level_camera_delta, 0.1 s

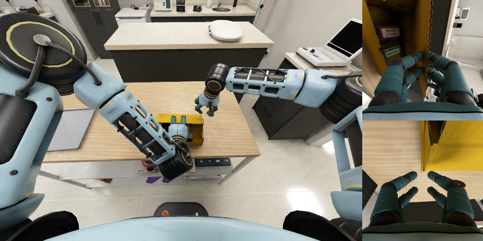R 115 446 419, -2 96 28, -100 -2 2, 19, tips 19 -18 131, 19 17 131, -19 18 131, -19 -18 131. L -9 413 306, 2 44 90, 1 -90 44, 0, tips 18 10 130, 19 -2 128, -19 -3 130, -19 10 129. Base. Head 0 52. Camera 624, 0 79 61, 100 0 0

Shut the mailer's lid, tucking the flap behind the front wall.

R445526537499500497501t500500500i500500500m500500500r500500500 L500496505516500499500t500478488i500526481m500529477r500473483 B500500500
